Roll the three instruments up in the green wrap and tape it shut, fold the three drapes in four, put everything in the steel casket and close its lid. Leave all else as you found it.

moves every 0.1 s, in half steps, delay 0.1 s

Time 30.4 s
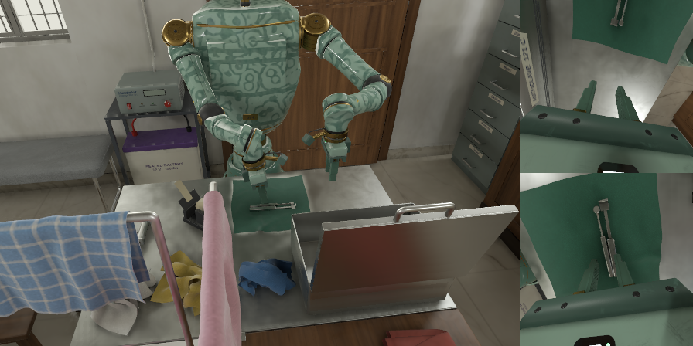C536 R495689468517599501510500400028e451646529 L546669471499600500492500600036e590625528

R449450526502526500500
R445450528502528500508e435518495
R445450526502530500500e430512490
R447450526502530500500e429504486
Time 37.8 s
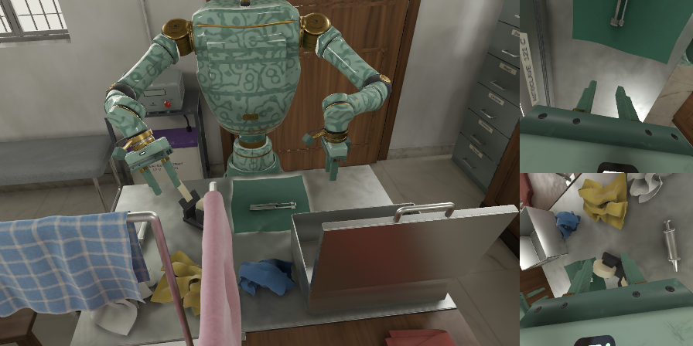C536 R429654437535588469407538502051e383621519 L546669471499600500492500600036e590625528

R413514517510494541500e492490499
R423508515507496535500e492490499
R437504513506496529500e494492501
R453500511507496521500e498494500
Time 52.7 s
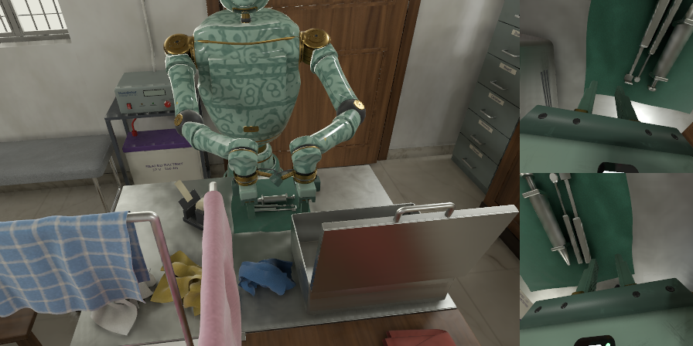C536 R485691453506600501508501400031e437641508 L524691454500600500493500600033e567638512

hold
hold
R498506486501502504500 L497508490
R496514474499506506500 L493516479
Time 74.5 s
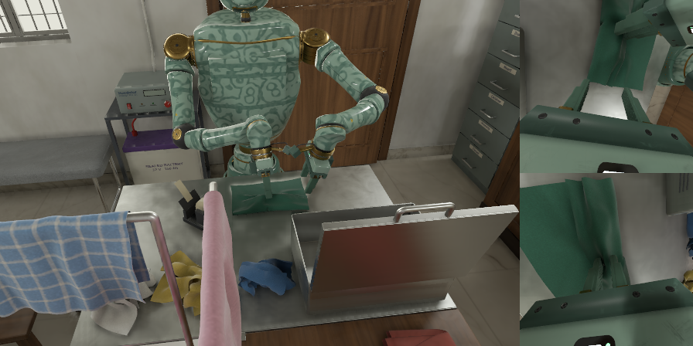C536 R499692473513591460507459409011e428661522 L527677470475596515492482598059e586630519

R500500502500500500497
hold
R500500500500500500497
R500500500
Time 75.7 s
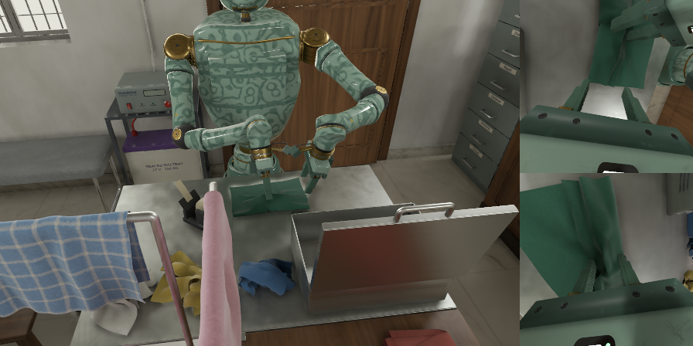C536 R499692473513591460507459409040e428661522 L527677470475596515492482598059e586630519

R499490496516500502509
R499486494523500503500
R499486492525500502508
R501486492525500502500
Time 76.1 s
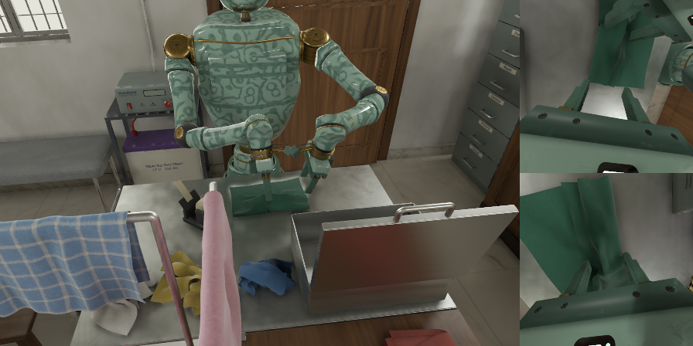C536 R499690471512595472507471405066e431658520 L527677470475596515492482598059e586630519

R499484494525500504500
R499488494523500505500
R499494494519500505500
R499498496517500506500
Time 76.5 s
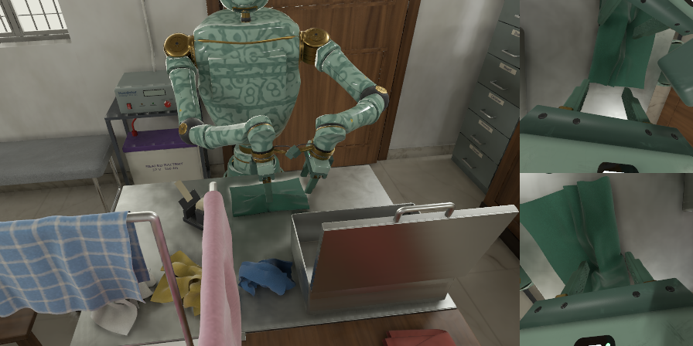C536 R499688470509599488508487401066e436652516 L527677470475596515492482598059e586630519

R501498496517500506503
R501498496513500504500
hold
hold
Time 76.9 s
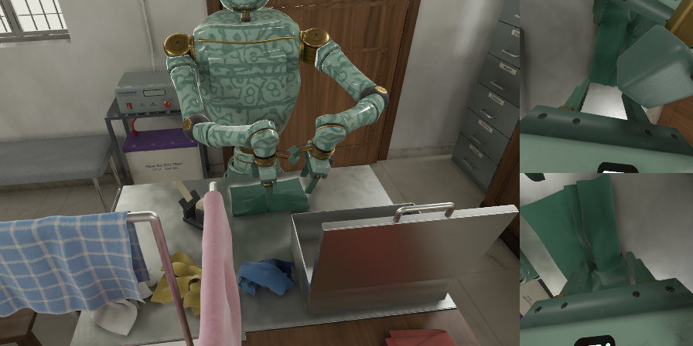C536 R499687469505600500508500400069e441647513 L527677470475596515492482598059e586630519

R498498500500500500500
hold
hold
R498502502
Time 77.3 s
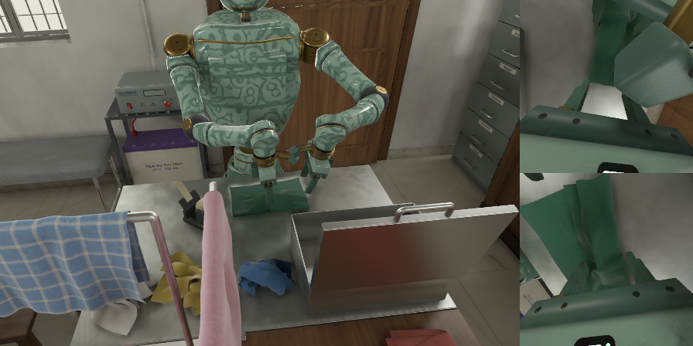C536 R499687469505600501508500400069e441647513 L527677470475596515492482598059e586630519

R494512501498500502500
R492522497499498506497
R489526495499498508500
R489524495499498506497
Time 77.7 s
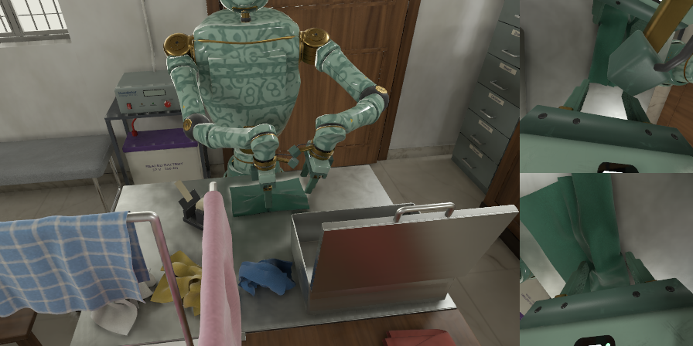C536 R498691468502600500509500400066e441648513 L527677470475596515492482598059e586630519

R493524497
R498522500
R500514502
hold
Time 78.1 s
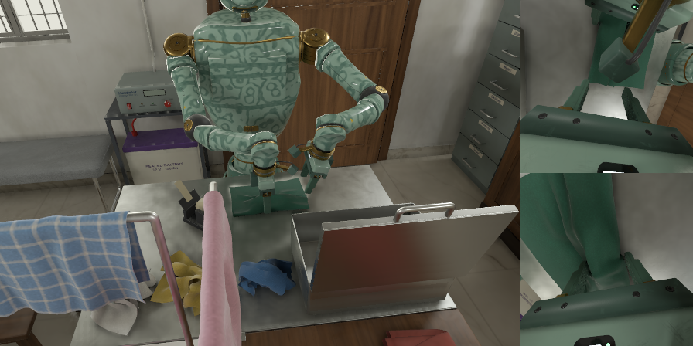C536 R496696468500600500509500400064e442648514 L527677470475596515492482598059e586630519

hold
hold
hold
hold
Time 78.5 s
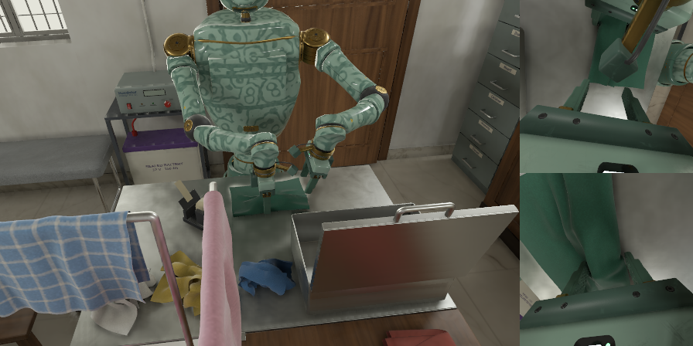C536 R496696468500600500509500400064e442649514 L527677470475596515492482598059e586630519

R500502500
R500504500
R500504500
R498504500
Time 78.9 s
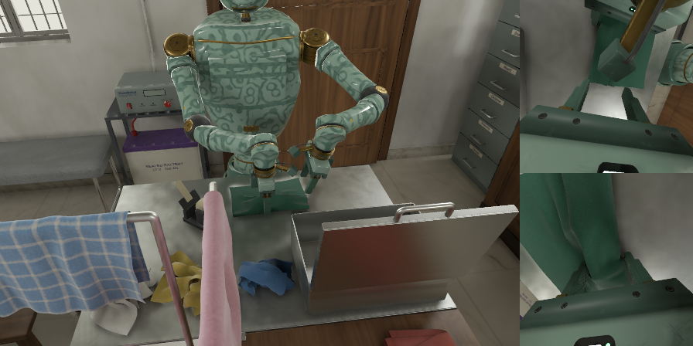C536 R496697468500600500509500400064e442649514 L527677470475596515492482598059e586630519

R498504502
R500504502
R500498500
hold
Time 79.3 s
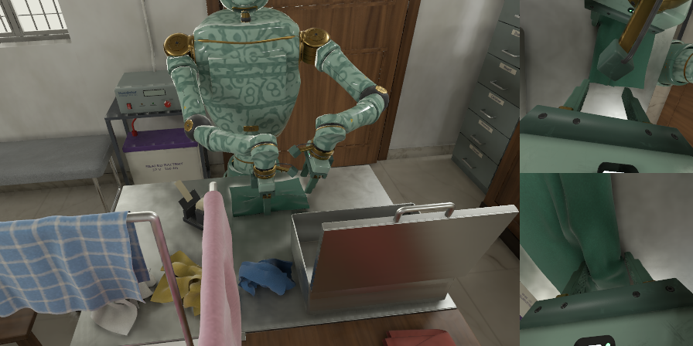C536 R496697468500600500509500400064e442649514 L527677470475596515492482598059e586630519

hold
hold
hold
hold
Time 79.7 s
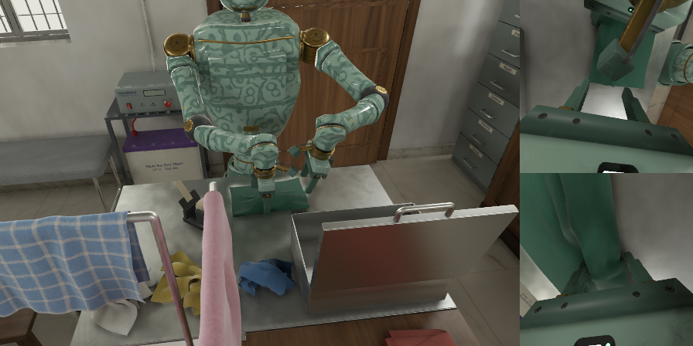C536 R496697467500600500509500400064e442649514 L527677470475596515492482598059e586630519

hold
R499500504500500500495
R499500506500500502490
R499500506
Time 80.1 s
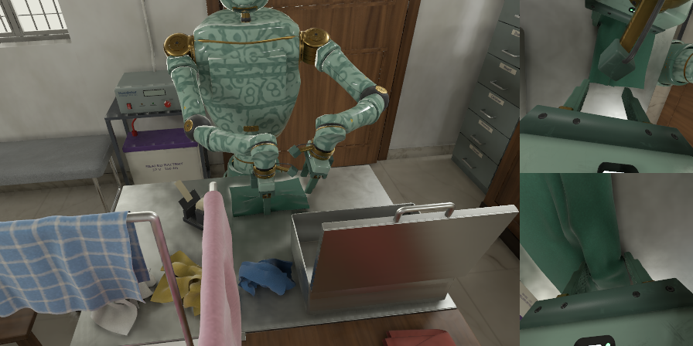C536 R496697468500600500509500400054e442649515 L527677470475596515492482598059e586630519

R501498506500500500496
R501498506
R499498506500500500490
R499500506500500500490
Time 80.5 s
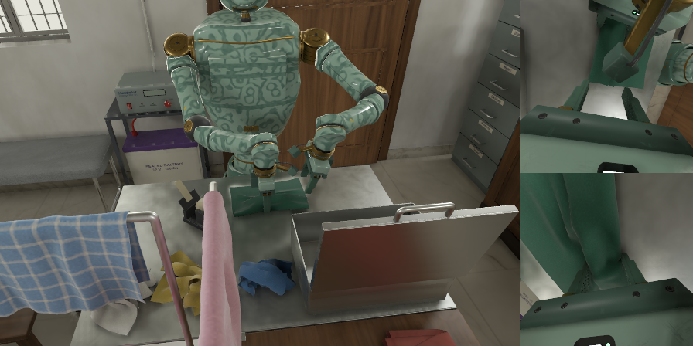C536 R496697469500600500509500400048e442649515 L527677470475596515492482598059e586630519

R499500504500500500490
R500498502500500500490
R500498502500500500490
R500498500
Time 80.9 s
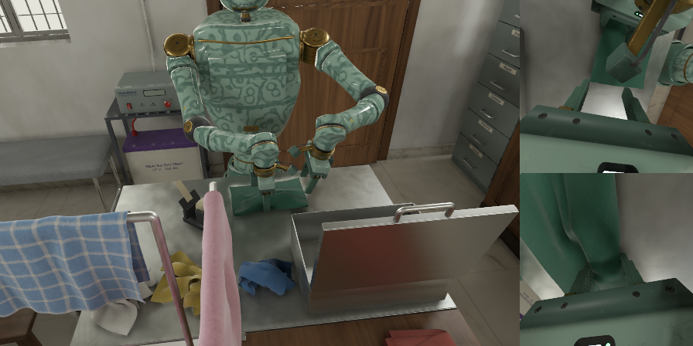C536 R496697470500600500509500400047e441650515 L527677470475596515492482598059e586630519

hold
hold
hold
hold
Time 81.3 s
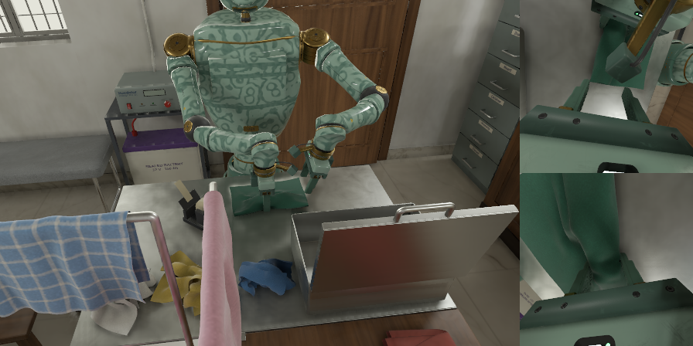C536 R496697470500600500509500400047e441650515 L527677470475596515492482598059e586630519

hold
R500496500
R500494500
R500494500
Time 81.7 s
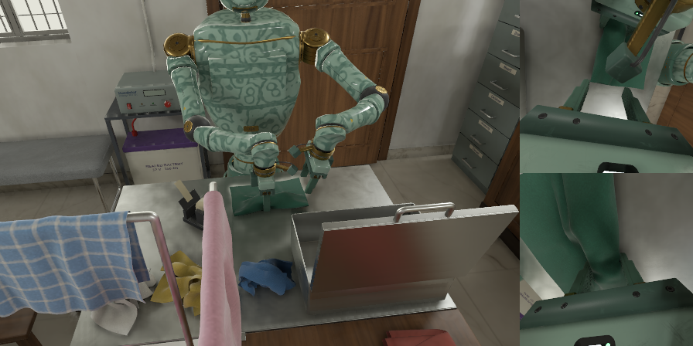C536 R496697470500600500509501400047e441650515 L527677470475596515492482598059e586630519

R500492502498498500500
R500492502
R500494502
R500494502500500500490
